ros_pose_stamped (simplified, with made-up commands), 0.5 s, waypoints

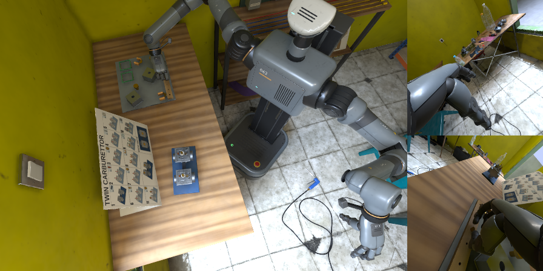R 275 -562 37, 1 0 -100, 58 81 1, 6, tips 17 30 108, 25 62 110, 6 43 75, -13 40 67. L 423 509 239, 1 0 -100, -64 -77 0, 96, tips 17 13 122, 29 -106 123, 6 -107 125, -18 -107 121. Base. Camera 710 148 1064, -27 -28 -92, -65 76 -3
right_pose: {position: {x: 0.2748, y: -0.5618, z: 0.0370}, orientation: {x: 0.307, y: 0.952, z: 0.002, w: 0.006}}
right_gripper: {position: 0.0060}
right_thumb: {thumb_x: 0.0168, thumb_y: 0.0303, thumb_z: 0.1077}
right_index: {index_x: 0.0253, index_y: 0.0621, index_z: 0.1095}
right_middle: {middle_x: 0.0056, middle_y: 0.0435, middle_z: 0.0749}
right_ring: {ring_x: -0.0131, ring_y: 0.0405, ring_z: 0.0666}
left_pose: {position: {x: 0.4231, y: 0.5089, z: 0.2388}, orientation: {x: 0.941, y: -0.339, z: 0.003, w: 0.001}}
left_gripper: {position: 0.0960}
left_thumb: {thumb_x: 0.0169, thumb_y: 0.0126, thumb_z: 0.1220}
left_index: {index_x: 0.0291, index_y: -0.1060, index_z: 0.1235}
left_middle: {middle_x: 0.0056, middle_y: -0.1069, middle_z: 0.1246}
left_ring: {ring_x: -0.0180, ring_y: -0.1070, ring_z: 0.1210}
base: {forward: 0.0000, left: 0.0000, turn_left: 0.000}

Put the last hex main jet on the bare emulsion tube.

right_pose: {position: {x: 0.2824, y: -0.5577, z: 0.0377}, orientation: {x: 0.295, y: 0.956, z: 0.001, w: 0.002}}
right_gripper: {position: 0.0062}
right_thumb: {thumb_x: 0.0169, thumb_y: 0.0304, thumb_z: 0.1077}
right_index: {index_x: 0.0257, index_y: 0.0622, index_z: 0.1095}
right_middle: {middle_x: 0.0056, middle_y: 0.0433, middle_z: 0.0746}
right_ring: {ring_x: -0.0132, ring_y: 0.0405, ring_z: 0.0667}
left_pose: {position: {x: 0.4232, y: 0.5089, z: 0.2384}, orientation: {x: 0.941, y: -0.339, z: 0.003, w: 0.001}}
base: {forward: 0.0000, left: 0.0000, turn_left: -0.001}
